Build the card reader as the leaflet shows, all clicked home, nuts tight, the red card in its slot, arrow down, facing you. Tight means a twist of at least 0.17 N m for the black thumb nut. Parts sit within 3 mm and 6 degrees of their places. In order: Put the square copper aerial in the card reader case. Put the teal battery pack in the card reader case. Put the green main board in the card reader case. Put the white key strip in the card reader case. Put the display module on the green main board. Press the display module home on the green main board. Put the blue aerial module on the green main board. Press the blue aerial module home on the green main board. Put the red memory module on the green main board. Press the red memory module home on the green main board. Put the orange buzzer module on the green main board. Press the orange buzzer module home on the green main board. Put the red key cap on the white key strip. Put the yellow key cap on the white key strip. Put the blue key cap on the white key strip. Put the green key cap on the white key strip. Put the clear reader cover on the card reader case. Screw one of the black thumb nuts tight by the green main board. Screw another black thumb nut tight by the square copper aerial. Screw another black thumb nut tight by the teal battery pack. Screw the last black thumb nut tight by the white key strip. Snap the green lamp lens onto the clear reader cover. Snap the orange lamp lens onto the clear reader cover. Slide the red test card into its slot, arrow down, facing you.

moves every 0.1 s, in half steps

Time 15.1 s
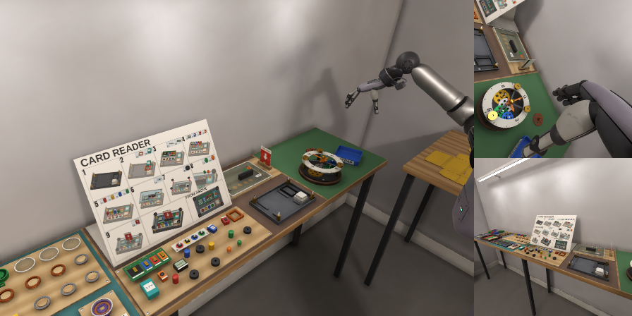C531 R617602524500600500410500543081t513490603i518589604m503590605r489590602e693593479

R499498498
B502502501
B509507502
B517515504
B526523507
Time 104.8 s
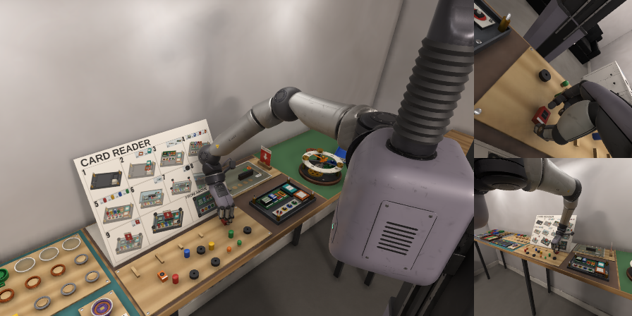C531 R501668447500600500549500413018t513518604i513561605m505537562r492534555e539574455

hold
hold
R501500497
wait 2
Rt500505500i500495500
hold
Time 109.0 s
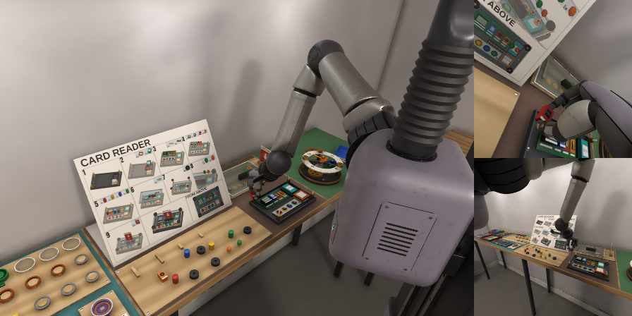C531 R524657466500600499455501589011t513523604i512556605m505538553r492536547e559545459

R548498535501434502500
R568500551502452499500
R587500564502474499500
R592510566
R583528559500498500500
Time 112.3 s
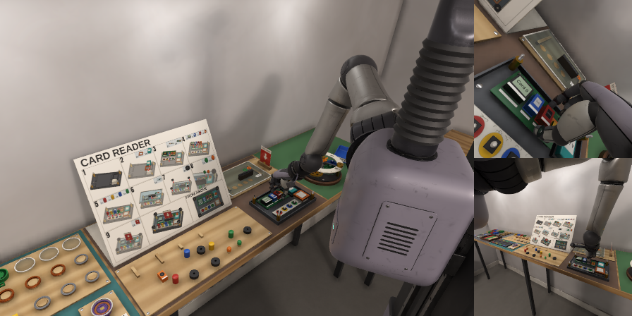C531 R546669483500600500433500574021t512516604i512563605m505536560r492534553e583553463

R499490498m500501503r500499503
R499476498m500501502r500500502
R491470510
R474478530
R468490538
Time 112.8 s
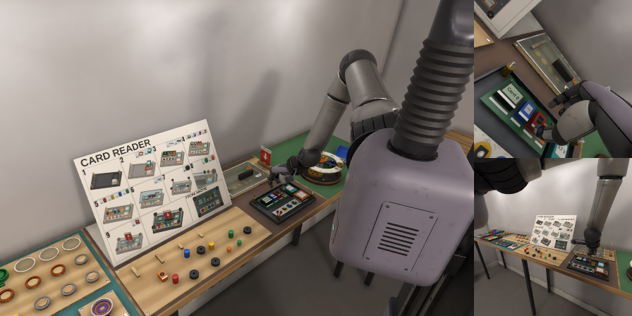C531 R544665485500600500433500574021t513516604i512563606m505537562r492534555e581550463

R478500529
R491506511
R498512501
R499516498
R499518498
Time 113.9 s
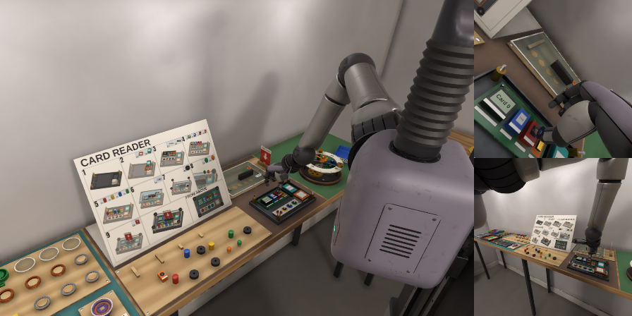C531 R542666488501600499433501574021t512516604i512563606m505537562r492534555e580552463

hold
Rt502501502
hold
R501510496t502500501i501497500e517512501
R499484492t502506500i501492499m500500499r500500499e509484495
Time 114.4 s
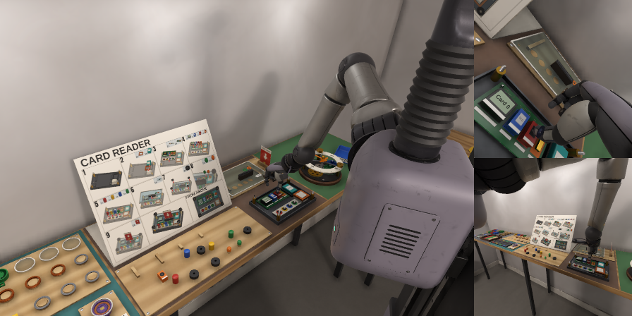C531 R542666488501600499433502574020t511516605i513562606m505537562r492534555e580552463

R486460477t502512498i502486497m500500497r500500497e488458489
R463442453t501501500i500501500m500500501r500500501
R442446427r500500501
R427468409m500500502
R419488405
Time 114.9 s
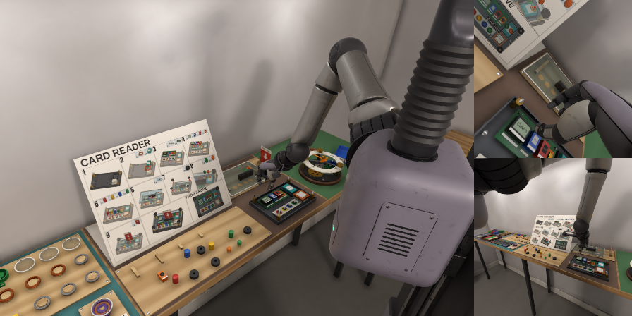C531 R534657478500600500433500574017t513519604i513560605m505537562r492534555e572543461

R418498401
R417500399
R417498397
R417498399e415516480
R417500399e413518474
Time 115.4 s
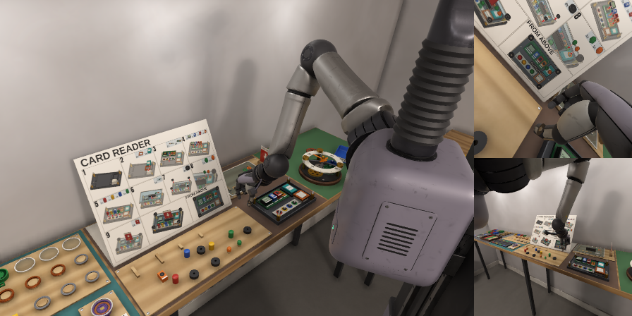C531 R514657454500600500433500574018t513518605i513561605m505537562r492534555e554544458

R417500399
R417500399
R417498399
R417498399
R419498397
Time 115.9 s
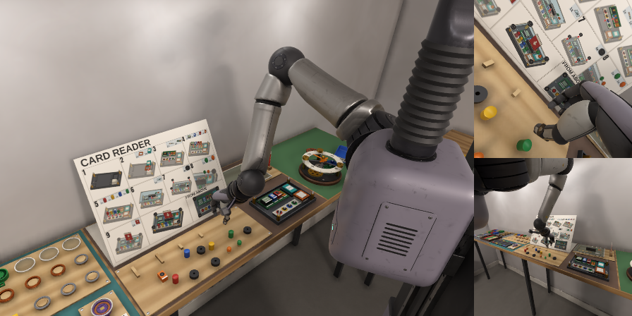C531 R496657433500600500433500574018t513518605i513561605m505537562r492534555e533548447

R419500398
R419500398e430518431
R417500399e438520430
R417498399e444522428
R417498399e450522428
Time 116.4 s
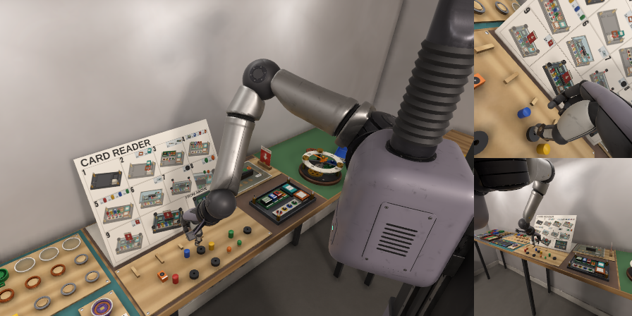C531 R478657411500600500433500574018t513518605i513561605m505537562r492534555e518551432

R420500400
R424504405
R435514419
R452530440
R473534463
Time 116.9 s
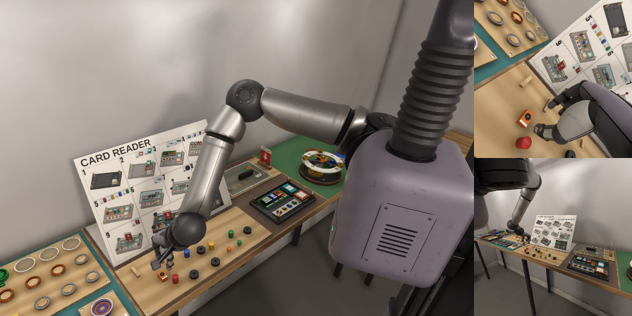C531 R463661394500600500433500574018t513518605i513561605m505537562r492534555e509559417

hold
hold
hold
hold
hold
R502510499
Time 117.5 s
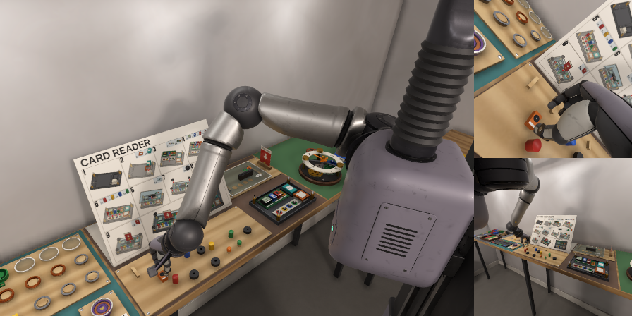C531 R463663393500600500433500574018t513518605i513561605m505537562r492534555e508562414

R504522499
R504530499
R502532499
R502528499
R502522499
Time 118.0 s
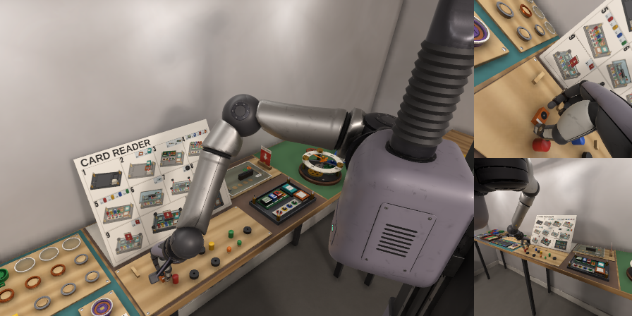C531 R463668393500600500433500574018t513518605i513561605m505537562r492534555e508566413

R502512499
hold
hold
hold
Rt500505500i500496500
Rt500506500i500495500
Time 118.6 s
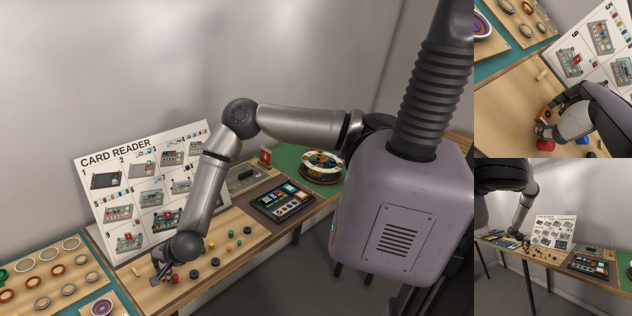C531 R463670393500600500433500574017t513519605i513560605m505537562r492534555e508568413

Rt500506500
Rt500503500
Rt500505499i500494499
Rt501511497i501488497m500500497r500500498
R499496498t501516495i502484495
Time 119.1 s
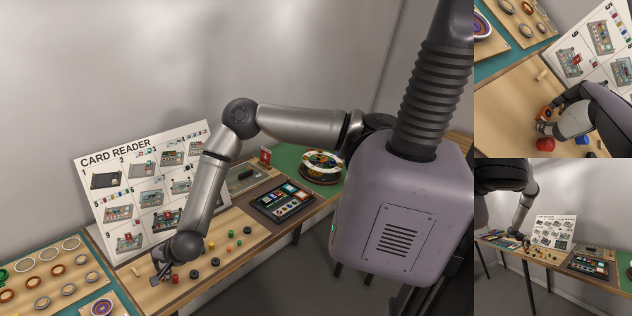C531 R463670393500600500433500574012t513523605i513557606m505536562r492534555e508567413

R499482498t501515495r500500497
R503464501t501516495i502483495m500500497
R512442511r500500498
R527432525m500500497r500500498
R550442549
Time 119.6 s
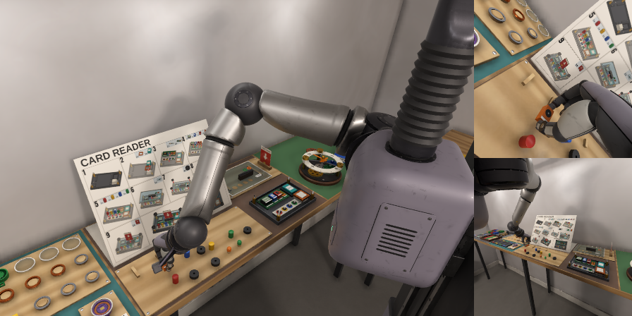C531 R465660396500600500433500574011t513523604i512556605m506537557r492534551e509560416

R571462573i503484495m500500497r500500498
R587482589e544460580
R593492595m500500498r500500498
R594498597
R594500597m500501498r500501498
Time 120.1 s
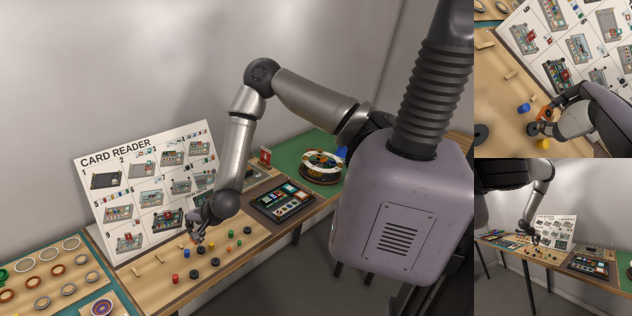C531 R484657415500600500433500574011t512523604i513556605m506537554r492534548e518551432

R594500597
R594498597
R593498595e584486575
R593498595r499501499
R593500595
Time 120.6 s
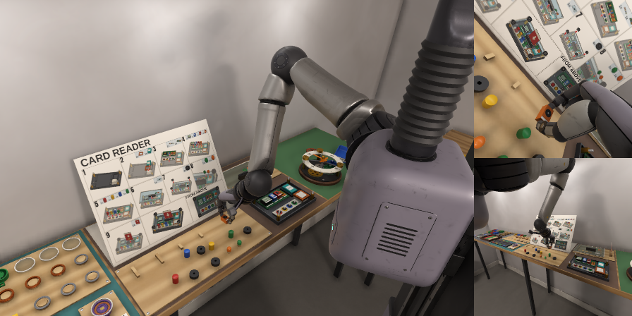C531 R502657435500600500433500574011t512523604i513556605m506538552r492535547e535547448

R593500595
R593500595
R593498595
R593498595
R593498595
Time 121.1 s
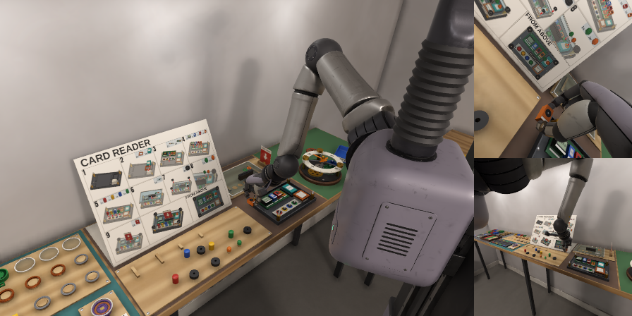C531 R522657456500600499433500574011t512523604i513556605m506538552r491536546e557544458

R593500595
R593500595
R593500595
R591504594
R580520581
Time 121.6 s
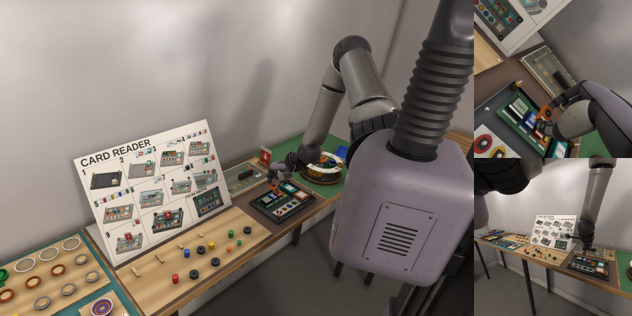C531 R544658480500600499433500574011t512523604i513556605m506538552r491536546e574541460

R565536562e542538513
R541546539e526546514
R522544520
R506530506
R503514501
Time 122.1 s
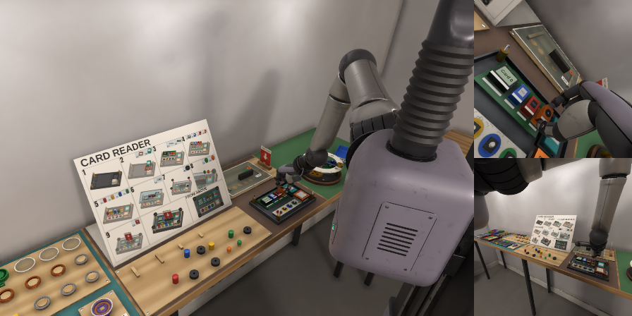C531 R551666487500600500433500574011t512523604i513556605m506538552r491536546e581549462

hold
hold
R499498498500498500500
hold
hold
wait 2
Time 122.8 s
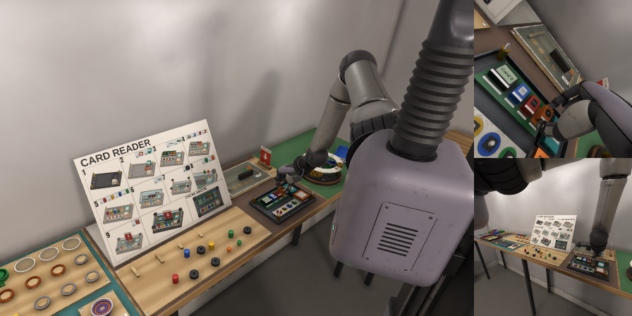C531 R551666487500600500432500574011t512523604i513556605m506538552r491536546e581550463

hold
R497498497
R495498497
hold
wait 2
R502500499500504500500
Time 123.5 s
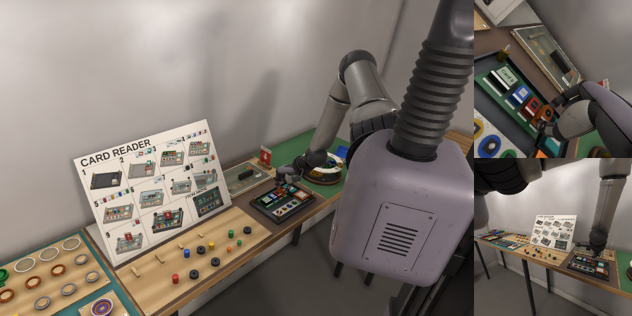C531 R551666487500600500432500574011t512523604i513556605m506538552r491536546e581550463

R502502499500506500500
R502506499
R500508500
R500510500
R499510498
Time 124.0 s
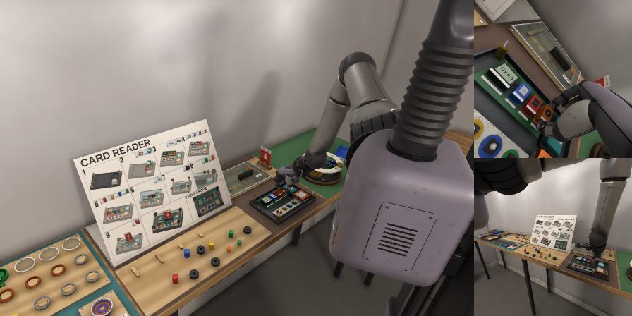C531 R551668487500600499434500575011t512523604i513556605m506538552r491536546e581552463

hold
hold
Rt503516495
hold
hold
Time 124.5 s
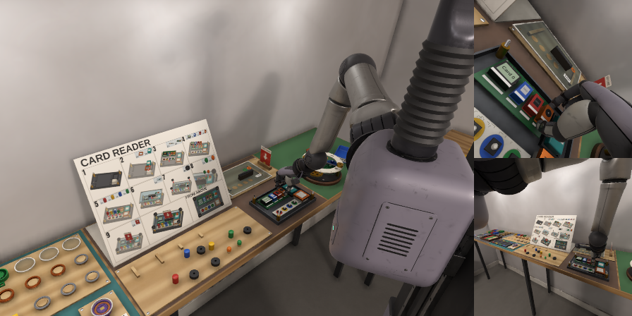C531 R551668487500600500434500575011t513523604i513556605m506538552r491536546e582552463

Rt501508498i501492498
Rt499500500i500499500
Rt499498500i500501500
Rt499498500i500503500
Rt500497500i500504500
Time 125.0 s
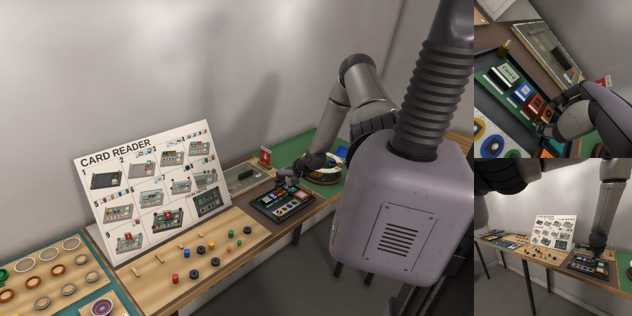C531 R551669487500600500434500575015t512520604i513558605m506538552r491536546e582552463

Rt500495500i500506500m500499502r500499502
Rm500499506r500499504
Rt500497500i499505500m500498506r501499504
Rm500499506r501499505
Ri499500500m500500505r500499505
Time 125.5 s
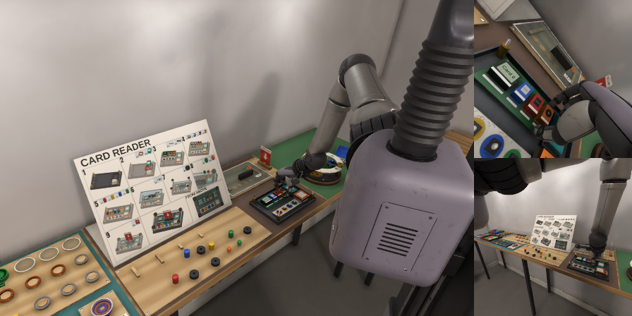C531 R551669487500600500434500575021t512516604i513564605m506536559r492534551e582553463

R499490498i500499500
R499474498r500500503
R491470510
R474476530i500499500
R470490537
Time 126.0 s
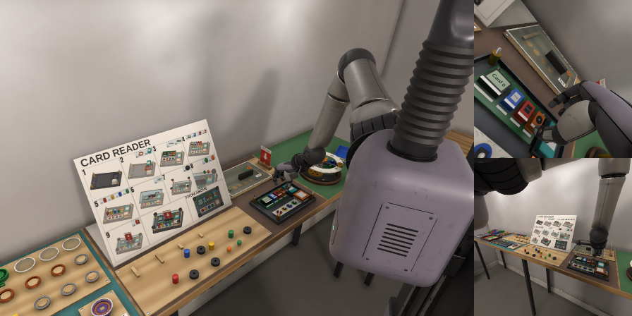C531 R549665490500600500434500575021t512516604i513563605m506536562r492534556e580549462

R478500529
R489506512
R496512501
R499516498
R501518496
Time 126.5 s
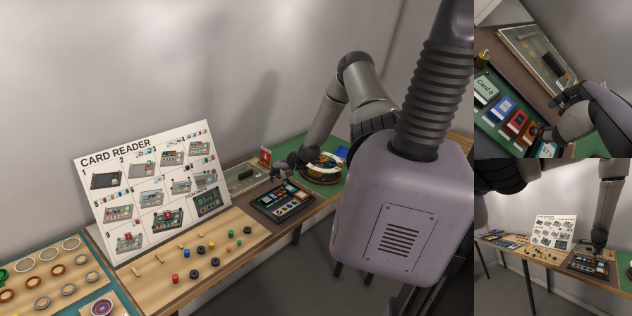C531 R547665492500600500434500575021t512516604i513563605m506536562r492534556e580551463

R501522497
R501526497
R502526499t502500501
hold
Rt503501501
Rt504501501
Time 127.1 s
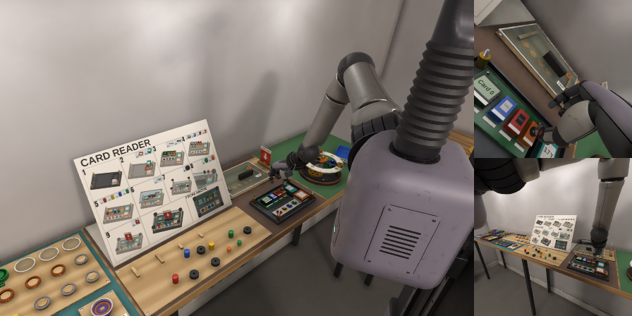C531 R546666492501600499434501575022t511515604i513563605m506536562r492534556e580552463

hold
hold
R501506497
R501488497t504502502
R501462497t504501502
R499442496
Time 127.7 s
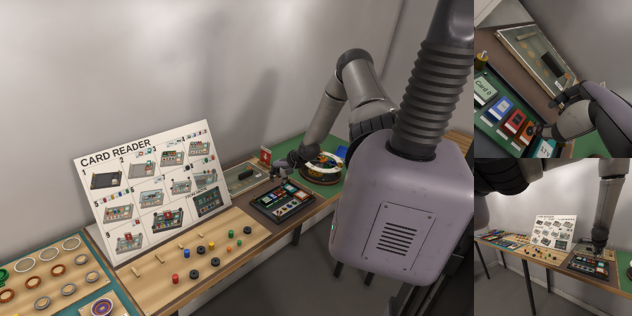C531 R547663493500600499434501575020t515517606i513563605m506536562r492534556e579549462

R501446496t499500499
Rt498499499
hold
hold
Rt499500500
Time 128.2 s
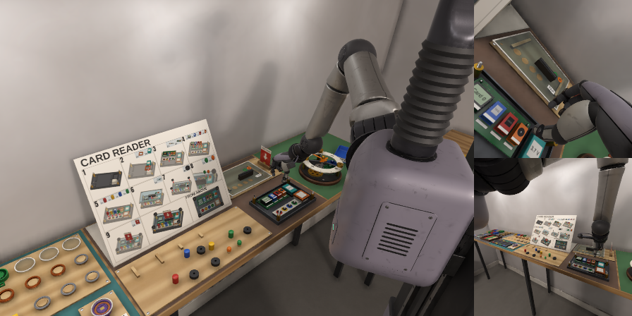C531 R547658493500600499434500575021t513516605i513563605m506536562r492534556e578543461

hold
Rt499497500i500504501m499500504
Rt499489501i502513501m499505519
Rt500480500i504521500m499522536
Rt500477498i505522498m499542538
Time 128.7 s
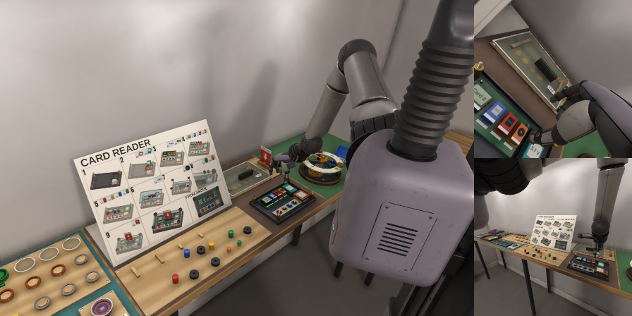C531 R547658492500600500434500575048t512502606i515579606m503546590r492534556e578543461

Ri506514498m500548524
Rm502533507
Rt500496499m501517499
Rm501506499
hold
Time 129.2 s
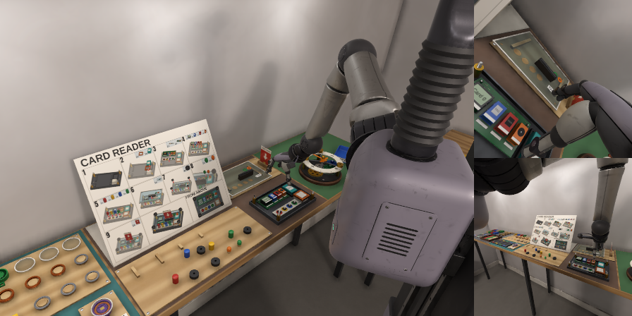C531 R547658492500600500434500575081t512489603i520589605m505589605r492534556e578543461

hold
R480496473t500504501i500498500m500498500
R461494448t500515501i500490501m500489500
R440492421t500516501i500487500m500487500
R428496406t500513500i500487500m500487500e434490493
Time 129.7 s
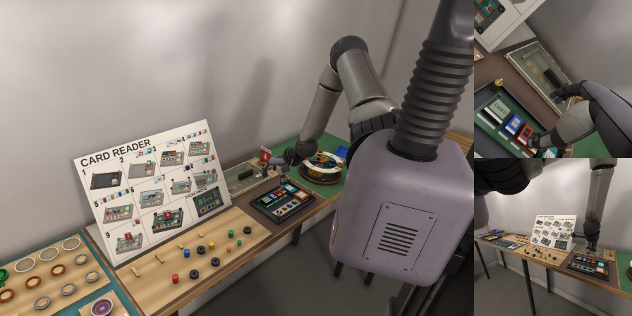C531 R540657484500600500434500575062t512503604i520577605m505578605r492534556e572541460

R423498395t500512500i500489500m500488500
R421500391t500514500i500487500m500488500
R421500391t500515500i500488500m500488500
R421500391i500488500m500488500
R421498391500498500500t500503500i500495500m500493500
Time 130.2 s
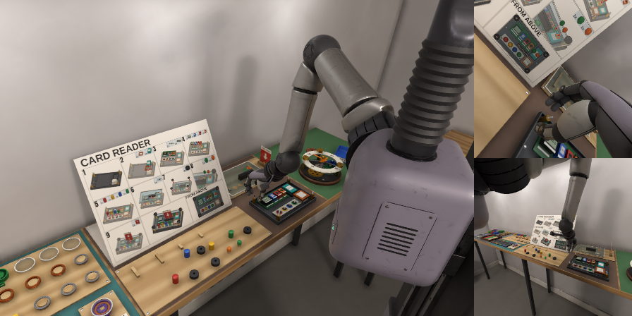C531 R523657461500600500434500575027t512521604i520559605m505560605r492534556e555541457

R421498390t500502500i500495500m500495500
R421498390i500499500m500499500
R421500390t501507498i499496499m500497499r500500499e413518453
R421500391t500502500i500499500m500499500r500500499e418518450
R421500391500498500500t501506498i500496499m500496499
